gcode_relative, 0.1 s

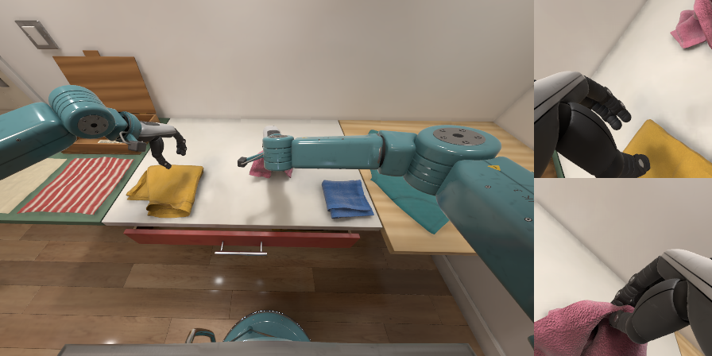R 628 -9 226, 38 0 -93, 93 0 38, 0, tips 14 43 122, 21 56 126, 3 56 125. L 552 269 264, 0 0 -100, -94 34 0, 44, tips 15 -17 124, 21 -76 125, 4 -77 125. Base. Head 0 50. Camera 172 0 624, 64 0 -77, 0 -100 0

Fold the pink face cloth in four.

T1 G91 G1 X-8.8 Y1.3 Z-7.8
T2 G91 G1 X0.0 Y0.0 Z0.0 A0.0 B0.0 C0.0 S44.9
